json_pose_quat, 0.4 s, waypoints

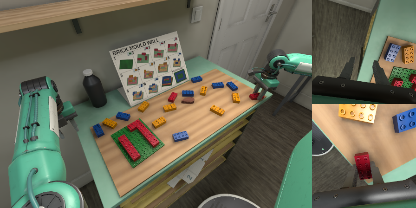R 317 -508 29, 0 1 -100, 77 -64 -1, 30. L 794 286 110, 0 1 -100, -17 -98 -1, 44. Camera 287 315 600, 50 -52 -70, -74 -67 -4
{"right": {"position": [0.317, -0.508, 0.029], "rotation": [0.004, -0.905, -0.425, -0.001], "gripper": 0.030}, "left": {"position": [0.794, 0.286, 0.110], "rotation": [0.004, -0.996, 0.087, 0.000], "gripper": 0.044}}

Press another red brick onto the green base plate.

{"right": {"position": [0.326, -0.485, 0.061], "rotation": [0.001, -0.900, -0.437, -0.001], "gripper": 0.020}, "left": {"rotation": [0.003, -0.996, 0.087, 0.000]}}
